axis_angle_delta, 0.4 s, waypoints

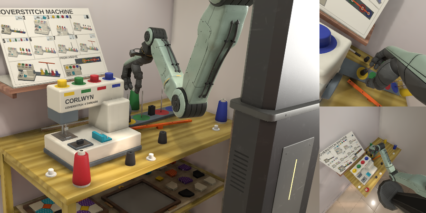R 657 -96 196, 0 -1 -100, 100 -3 0, 45, tips 20 24 148, 31 88 150, 8 88 149, -13 49 80. Base. Camera -598 759 615, 74 -60 -31, -61 -79 6

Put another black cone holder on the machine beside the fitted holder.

position: -15.0 5.0 -2.2; rotation: 0.02 0.01 -1.00 25.4; gripper: 4.5; thumb: 0.0 0.0 0.0; index: 0.0 0.0 0.0; middle: 0.0 0.0 0.0; ring: 0.0 0.0 -0.1
base: 0.0 0.0 0.0
